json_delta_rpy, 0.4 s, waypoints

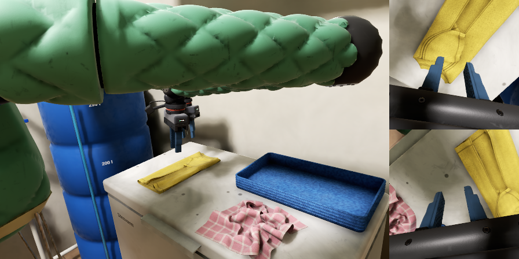R 596 21 174, -9 7 -99, 37 93 3, 34. L 771 144 138, -7 -10 -99, -35 94 -7, 34. Base. Camera 54 -635 504, 66 68 -31, 69 -72 -10

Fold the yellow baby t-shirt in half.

{"right": {"position": {"x": 73.6, "y": -32.3, "z": -13.2}, "rotation": {"roll": 1.9, "pitch": 7.5, "yaw": -27.2}}, "left": {"position": {"x": 26.2, "y": 20.0, "z": -19.0}, "rotation": {"roll": -4.2, "pitch": 7.2, "yaw": 25.6}}}
